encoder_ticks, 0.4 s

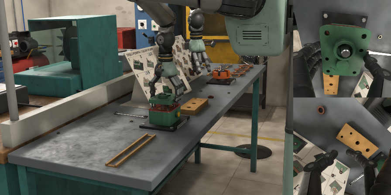R joints 111 74 -118 122 -80 0 8, 406 -381 171, 0 0 -100, -64 77 1, 17, tips 0 -19 145, 23 102 129, 0 16 147, -23 102 130. L joints 100 -1 -115 101 -65 4 12, 427 -50 118, 2 2 -100, 100 2 2, 92, tips 0 58 145, 23 -52 147, 0 -52 147, -23 -52 147. Torso joints 838. Base. Camera -183 1358 511, 43 -87 -25, -90 -44 -4
3309,2887,702,3442,1140,2054,2136,17,0,-19,145,23,102,129,0,16,147,-23,102,130,3188,2039,741,3194,1310,2098,2179,92,0,58,145,23,-52,147,0,-52,147,-23,-52,147,838,0,0,2048

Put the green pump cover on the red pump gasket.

3309,2888,702,3443,1140,2053,2136,18,0,-19,145,23,102,129,0,17,147,-23,102,130,3179,2034,736,3188,1313,2089,2178,77,0,25,143,23,-34,147,0,-34,146,-23,-33,147,838,0,0,2048
